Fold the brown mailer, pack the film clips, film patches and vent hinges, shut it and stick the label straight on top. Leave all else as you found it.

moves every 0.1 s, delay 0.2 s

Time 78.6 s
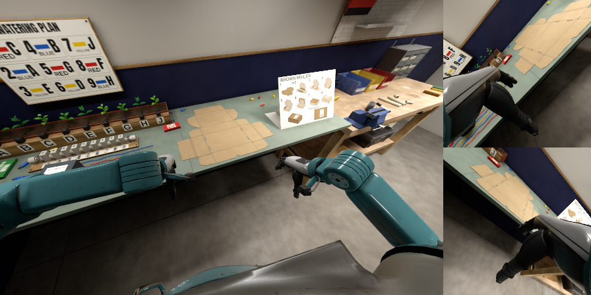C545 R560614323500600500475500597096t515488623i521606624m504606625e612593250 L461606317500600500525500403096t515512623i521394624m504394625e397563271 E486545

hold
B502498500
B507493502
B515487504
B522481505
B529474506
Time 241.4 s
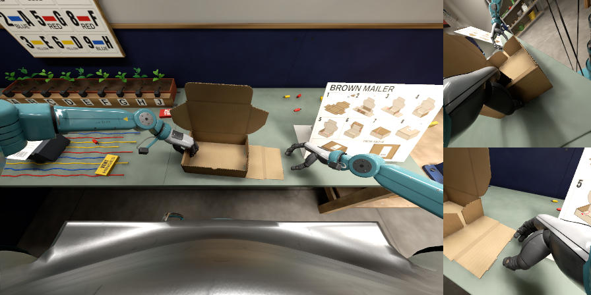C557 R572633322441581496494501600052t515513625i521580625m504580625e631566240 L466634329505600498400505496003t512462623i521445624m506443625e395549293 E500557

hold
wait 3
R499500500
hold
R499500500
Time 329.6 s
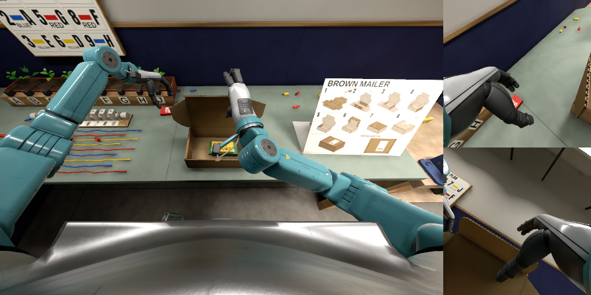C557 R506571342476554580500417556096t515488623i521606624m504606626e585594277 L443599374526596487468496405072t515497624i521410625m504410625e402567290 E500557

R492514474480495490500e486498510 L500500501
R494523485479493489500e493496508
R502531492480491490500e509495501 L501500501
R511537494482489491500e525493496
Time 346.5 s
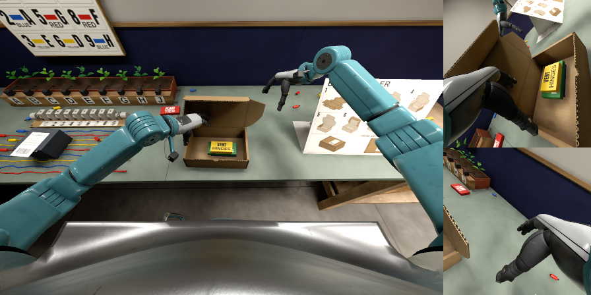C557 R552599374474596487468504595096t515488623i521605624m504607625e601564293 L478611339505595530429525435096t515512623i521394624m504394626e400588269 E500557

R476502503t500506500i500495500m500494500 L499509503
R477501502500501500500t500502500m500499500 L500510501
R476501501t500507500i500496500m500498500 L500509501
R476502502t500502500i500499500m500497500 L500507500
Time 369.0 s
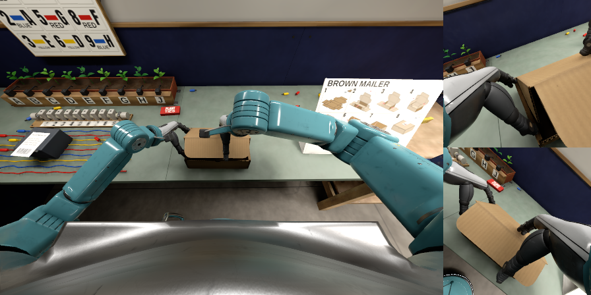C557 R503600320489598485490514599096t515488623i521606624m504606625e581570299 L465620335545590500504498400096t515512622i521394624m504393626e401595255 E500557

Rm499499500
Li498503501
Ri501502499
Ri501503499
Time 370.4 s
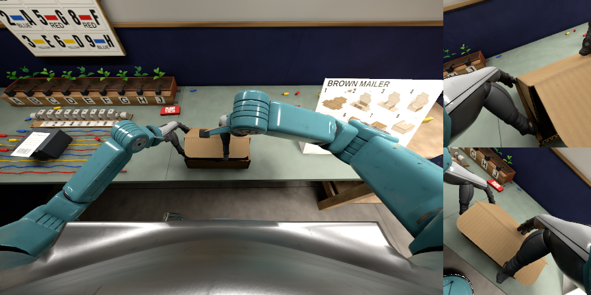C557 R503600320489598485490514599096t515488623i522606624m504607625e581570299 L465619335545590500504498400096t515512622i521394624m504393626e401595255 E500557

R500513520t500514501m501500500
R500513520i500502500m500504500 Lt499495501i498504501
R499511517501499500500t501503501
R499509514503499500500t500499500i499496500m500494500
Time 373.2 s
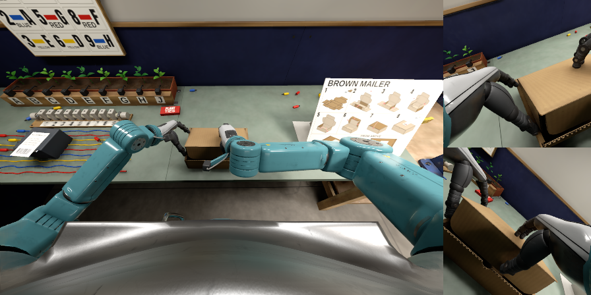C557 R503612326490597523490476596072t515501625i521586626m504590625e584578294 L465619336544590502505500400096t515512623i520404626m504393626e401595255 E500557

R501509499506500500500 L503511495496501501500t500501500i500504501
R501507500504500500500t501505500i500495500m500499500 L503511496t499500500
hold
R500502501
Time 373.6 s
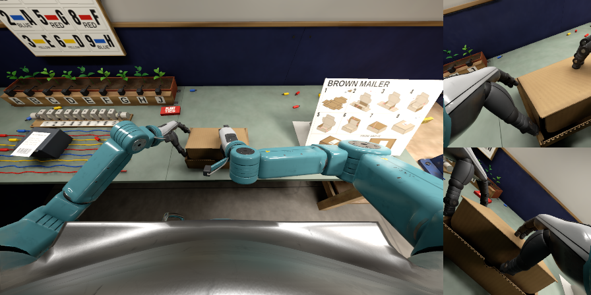C557 R503614327490595530490469595071t515502625i521586625m504590625e584579293 L465619335544590501505499400096t516513623i521401626m504393626e401596255 E500557

Li500508502
hold
Lt500498501
hold
hold
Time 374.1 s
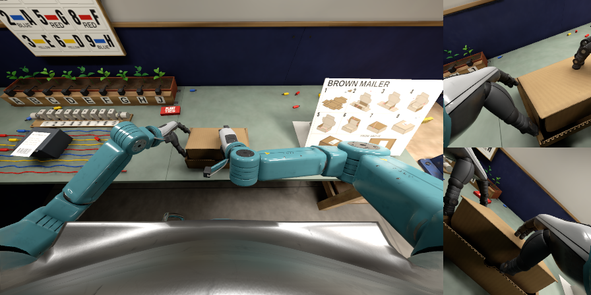C557 R503614326490595530490469594071t515502625i521585625m504590626e584580292 L465619335544590502505500400096t515513622i521402626m504393626e401596255 E500557

Lt499498500i499507501
hold
R501502500495500500500 Li499506501
R501501498488500500500
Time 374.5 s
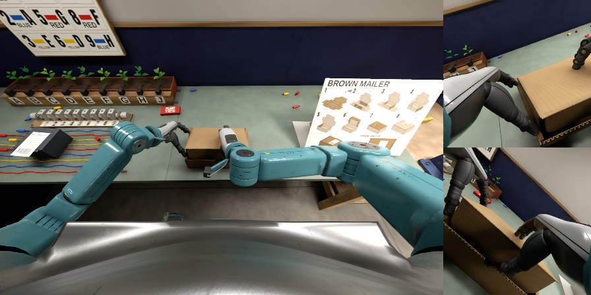C557 R503614326490595530490469594071t515502625i521585625m504590626e584580292 L465619335544590502505500400096t515513623i521402626m504393626e401596255 E500557

R501502494486500500500 Lt500497500
R501503490487499500500i500494500m500499500
R500504488488499501500t500505500i500498500m500497500 Lt500497500
R500505489487500500500t499500500i500505500m500498500e499498502 Lt500496501
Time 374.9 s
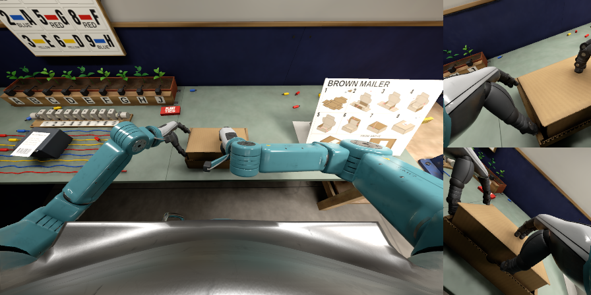C557 R503614323490598514489485598066t516506625i521583626m504590625e584579293 L465619335544590502505500400096t515511622i521401626m504393626e401596254 E500557

R500506489489500500500i500507500m500497500
R500507489494500500500i500505500
R501509488i500501500m500497500 L501503498
R501510489m500497500 L497491499i499507501
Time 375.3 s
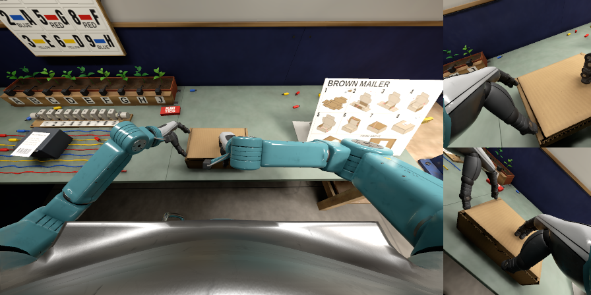C557 R503616318490599501489498599068t515506625i521588626m504590625e584579293 L465619335544590502505499400096t515511622i521401626m504393626e401596254 E500557

R500507492 L490481500
L481477500t500503500i500499500
L476478500t500504500i501489498
R500503499 L475479501i501488498
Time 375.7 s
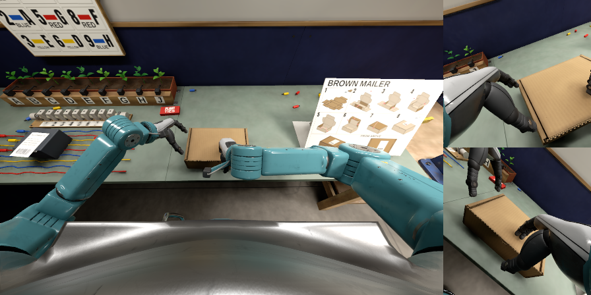C557 R503619314490599501489498599068t515506625i521588626m504589625e584581291 L462614334544590499504497400092t515508623i520408627m504393626e399594256 E500557

L482485501i501492498
Rm500496500 L491493500
hold
hold
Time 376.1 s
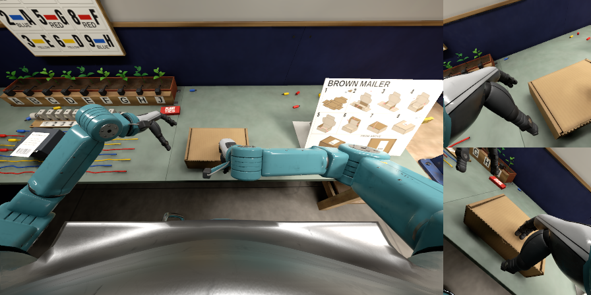C557 R503619314490599501489498599068t515506625i521588626m504589625e584581291 L454607334544590498504496400096t515512623i521396625m504393626e392588256 E500557

R501500499t500498500 L501500500501500501500i500501500m500501500
R504488499499497500500t500504500i500495500m500493501 L501496497510499505500t500495501i500506501m500507500
R509475501500493499500t500509500i500489500m500489501 L502492493521498508500t500489501i500511501m500512500
R519475501503485497500i500489500m500488500e528477504 L502489491526497510500t500487501i500514501m500511500
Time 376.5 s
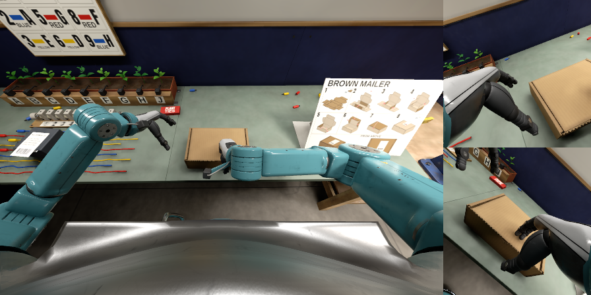C557 R504617313490599500488499599066t515506625i521587626m504585625e585580291 L453606334541591503504502400096t515511624i521398625m504395626e391588254 E500557

R530484501505476495500t500509500i500489500m500488500e546471496 L502489491527497511500t500488500i500511500m500511500
R535490504506472495500t500509500i500495500m500494500e554468487 L503490491527498511500t500488500i500510500m500511500
R535491506506471495500t500509500i500494500m500496500 L503490491527498511500t500499500i500499500m500500499
R534491507506471495500t500503499i500495499m500497499 L502491492527497511500t500488500i500507500m500504500
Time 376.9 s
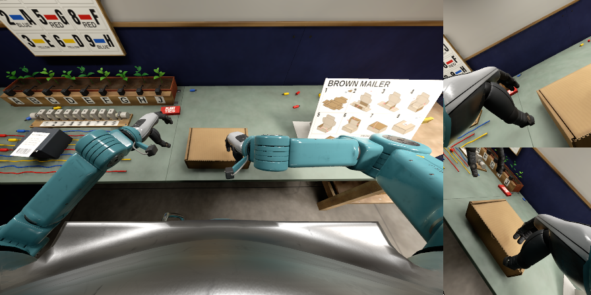C557 R515609314495600505458494591040t515517625i521574626m504571626e601569290 L454601332526588540505540408068t515495624i521413626m504411626e393593241 E500557

R535491506506472495500t501515496i500486497m500493498 L502492492527497511500t500498500i500501500
R538491502506472495500t500504499i500498499m500499499 L502492493527497511500t500497500i500503500m500505500
R539492498506471494500t501511498i500495499m500498499 L502493493525497510500t500497500i500502500m500502500
R538492495506471494500t499495502i500506502m500504501 L501497495516498507500t501483498i500511499m500505499
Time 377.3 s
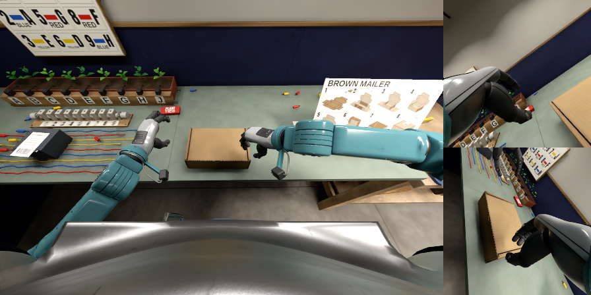C557 R530605317499599513424491565021t516529623i521564624m504566624e620555279 L454596330511569572499572431059t515489625i521416626m504414626e403599223 E500557

R535492494506473495500m500503501 Lt500501500i500500499m500502500
R521494497504483498500 Li500497500
R507498500501493499500t500497500
hold
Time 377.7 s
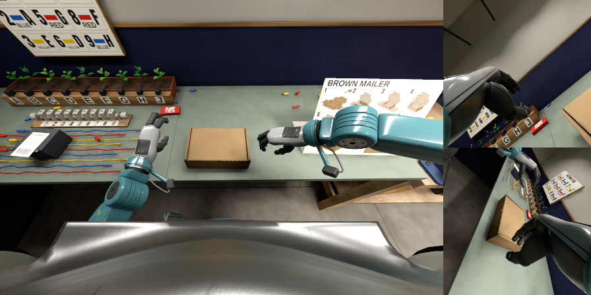C557 R544602315499598521406492534030t515525625i521569626m504570625e630545266 L454595329506558581495581442053t516486625i521419625m504417625e410601216 E500557

hold
hold
hold
B500502500
B498506500
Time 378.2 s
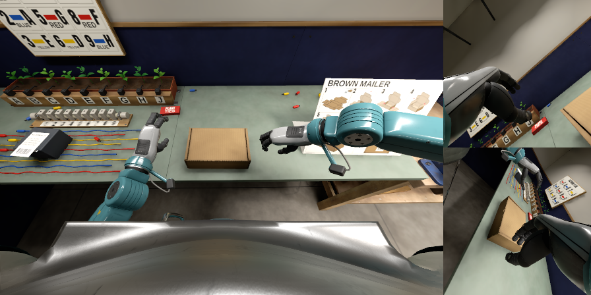C557 R544602315500598521406493532031t515524624i521570626m504570625e630545266 L454595329506558581495581442057t515489625i521417626m504417625e410601216 E500557

B496513500
B495521500
B493528500
B491534500
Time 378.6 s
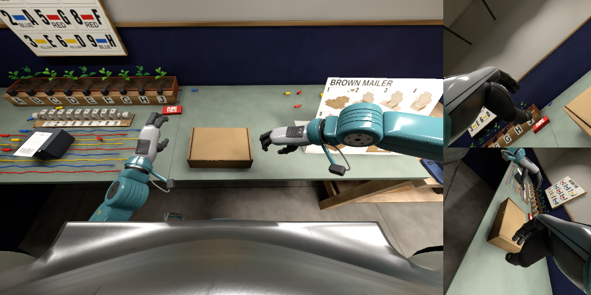C557 R544602315500598521406493532031t515524624i521570626m504570625e629545266 L454595329506558581495581442057t515489625i521417626m504417625e410601216 E500557

B489540500
L500500499 B488546500
B487550500
B486555500
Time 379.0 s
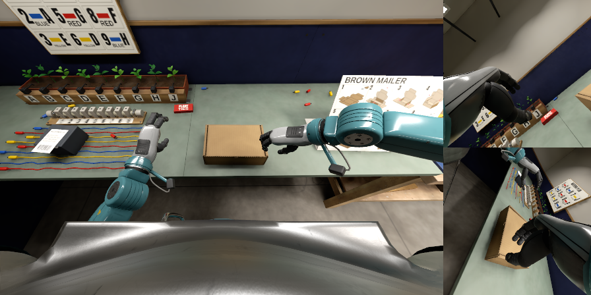C557 R544602315500598521406493532031t515524624i521570626m504570625e630545266 L454595329506558581495581442057t515489625i521417626m504417625e410602216 E500557

B484559500
B483562500
B483565500
B483567500
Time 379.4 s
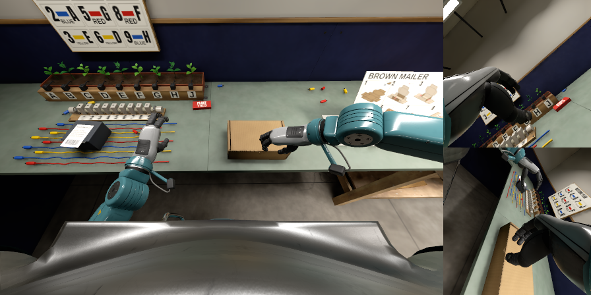C557 R544602315500598521406493532031t515524624i521570626m504570625e630545266 L454595329506558581495581442057t515489625i521417626m504417625e410602216 E500557

B482568500
B482568500
B482567500
L500500500 B483566500
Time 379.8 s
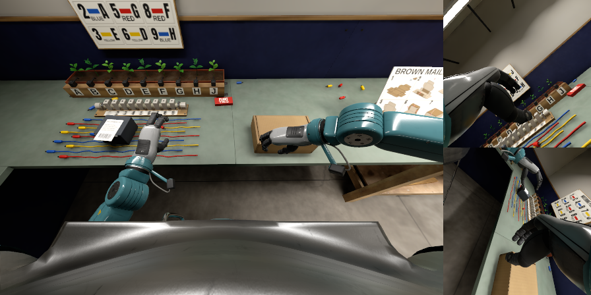C557 R544602315500598521406493532031t515524624i521570626m504570625e630545266 L454595329506558581495581442057t515489625i521417626m504417625e411602216 E500557

B483565500
B483563500
B484560500
B486556500
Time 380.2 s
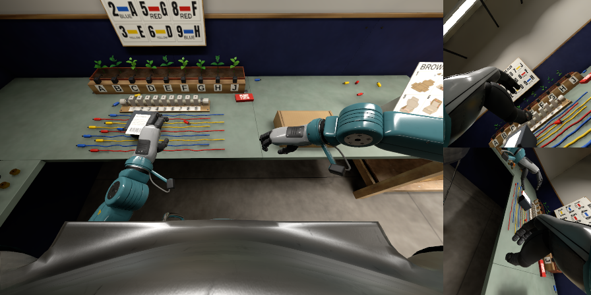C557 R544602315500598521406493532031t515524624i521570626m504570625e630545266 L454595329506558581495581442058t515489625i521417626m504417625e411601216 E500557

B487551500
B488546500
B489540499
B491534499
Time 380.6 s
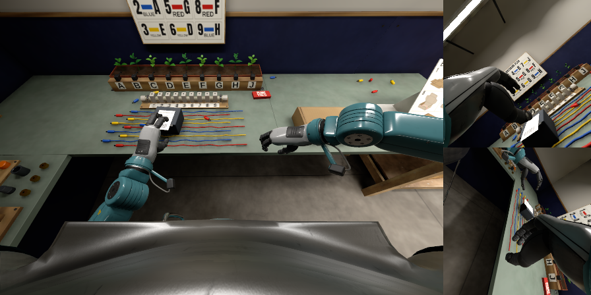C557 R544602315500598521406493532031t515524624i521570626m504570625e630545266 L454595329506558581495581442058t515489625i521417626m504417625e411601216 E500557

B493528500
B494522501
B496515500
B498507500
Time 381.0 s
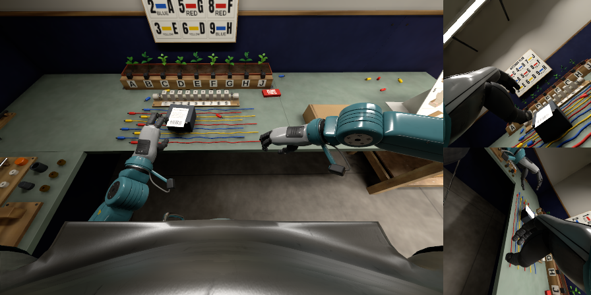C557 R544602315500598521406493532031t515524624i521570626m504570625e630545266 L454595329506558581495581442058t515489625i521417626m504417625e411602216 E500557

hold
hold
hold
hold
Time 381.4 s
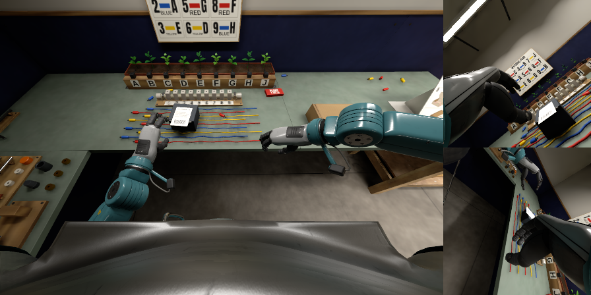C557 R544602315500598521406493532031t515524624i521570626m504570625e630545266 L454595329506558581495581442058t515489625i521417626m504417625e410602216 E500557

hold
hold
hold
L498521515
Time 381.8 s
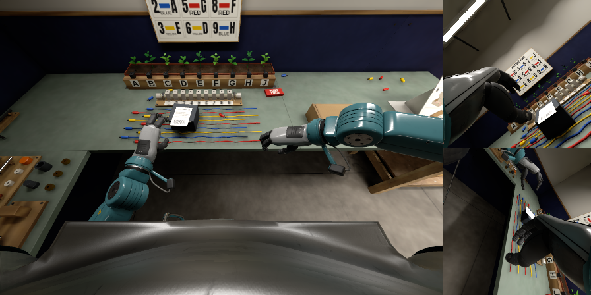C557 R544602315500598521406493532031t515524624i521570626m504570625e630545266 L454595329506558581495581442058t515489625i521417626m504417625e411602216 E500557

L496542530501500500500
L498547541
L502538543
L503522529500501500500
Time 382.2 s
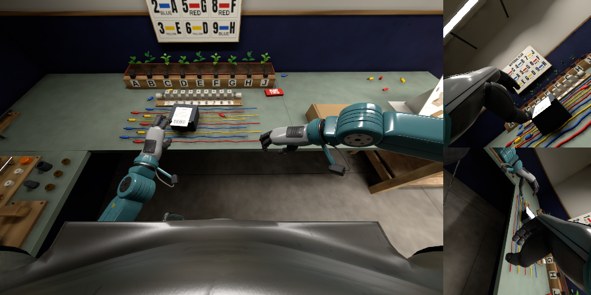C557 R544602315500598521406493532031t515524624i521570626m504570625e630545266 L453608340506558582495582443058t515489625i521417626m504417625e421606220 E500557

L501508511
hold
hold
hold
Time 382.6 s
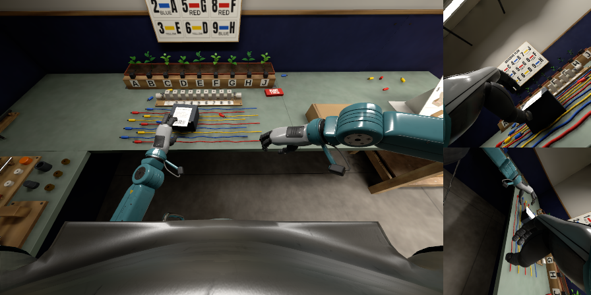C557 R544602315500598521406493532031t515524624i521570626m504570625e630545266 L453614347507557582495582443058t515489625i521417626m504417625e426609225 E500557

hold
L501506506t500495500i500505500m500505500
L502512512
L504513515m500505500
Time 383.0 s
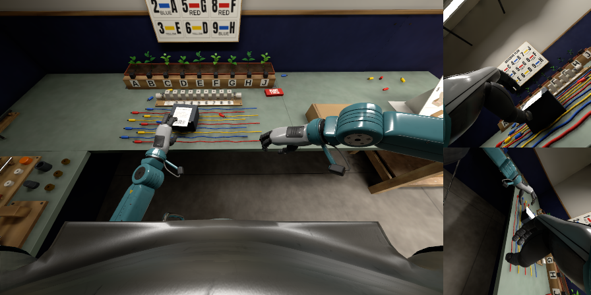C557 R544602315500598521406493532031t515524624i521570626m504570625e630545266 L454614347507558581495582443057t515489625i521417626m504417625e426609225 E500557

L503511515500499500500t500496500i500505500m500505500
L502507514t500496500i500506500m500505500
L502503513t500496500i500506500m500505500
L501502513t500496500i500506500m500505500
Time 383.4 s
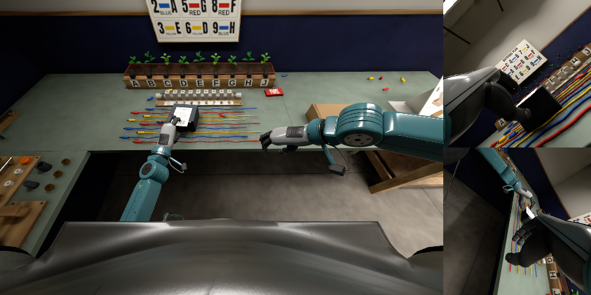C557 R544602315500598521406493532031t515524624i521570626m504570625e630545266 L455619354506557582495582443043t516483625i521425626m504425625e436610231 E500557

L501501512t500495500i500506500m500505500
L500501507t500495500i500506500m500505500
L500500502t499495500i500506500m500505500
Lt499495500i500506500m500505500
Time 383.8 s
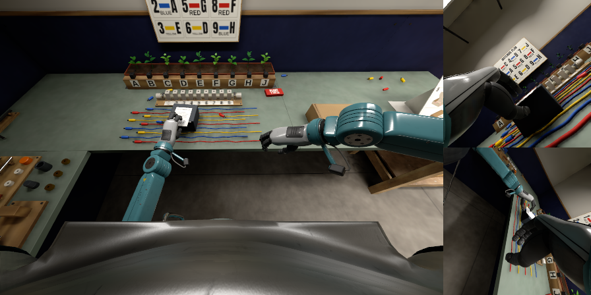C557 R544602315500598521406493532031t515524624i521570626m504570625e630545266 L455620359506557582495582443031t516478625i521432626m504431625e437611235 E500557

Lt500494500i500506500m500505500
Lt500494500i500507500m500505500
Lt500494500i500507500m500506500
Lt500494500i500507500m500506500
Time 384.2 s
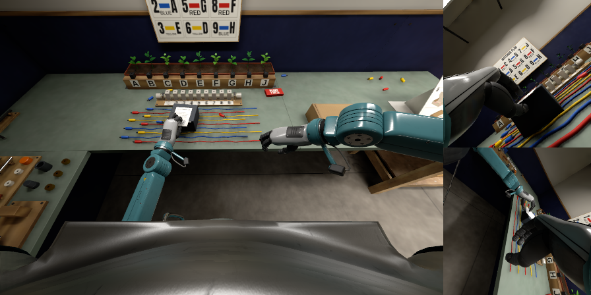C557 R544602315500598521406493532031t515524624i521570626m504570625e630545266 L455620359506557582495582443018t515471625i521440626m504437626e437611235 E500557

Lt500494500i500507500m500506500
Lt500494499i500506499m500506499
Lt500494500i500504499m500506500
Lt500494500m500505500
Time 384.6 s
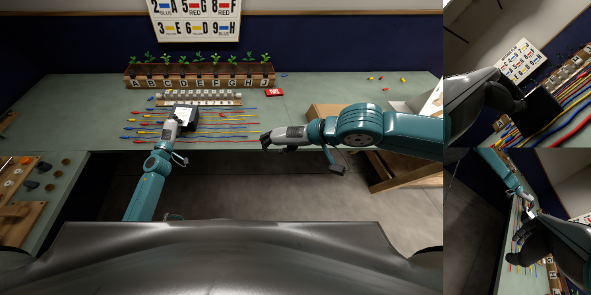C557 R544602315500598521406493532031t515524624i521570626m504570625e630545266 L455620359506557582495582443005t515465625i521446626m504444626e437611235 E500557

Lt500496499i500505499m500500499
Lt501490496i499508497m500502498
Lt502485494i499512495m501504497
Lt502484494i498513495
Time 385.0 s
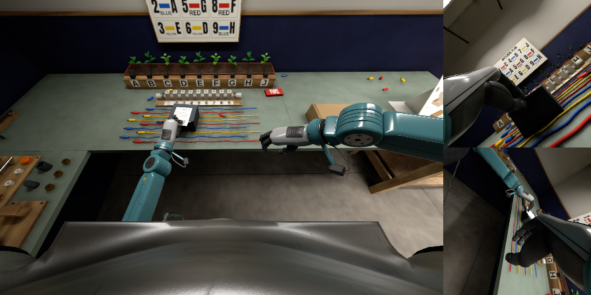C557 R544602315500598521406493532031t515524624i521570626m504570625e630545266 L455620359506557582495582443002t515464625i522448626m504447625e437611235 E500557

Lm500505498
Lt501487495
L500498499
L499493497m501504498e478498501
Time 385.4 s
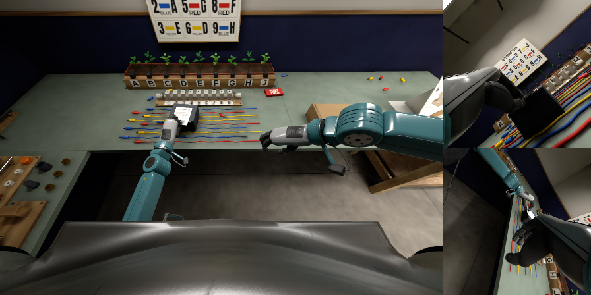C557 R544602315500598521406493532031t515524624i521570626m504570625e630545266 L455619359506557582495582443000t515461624i520449626m504447625e437611235 E500557

L499488496e470496502
L499483494e469495503
L500479496e472494505
L500478497e474494507
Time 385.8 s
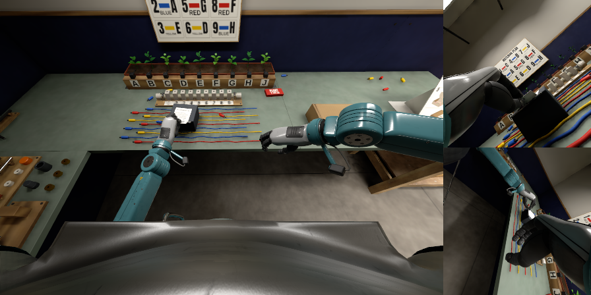C557 R544602315500598521406493532031t515524624i521570626m504570625e630545266 L455615357506557582495582443000t515460623i520450625m505448624e427609236 E500557

L500475496e475493507
L500472492e475492505
L499467483e474490499
L498466473e474490491
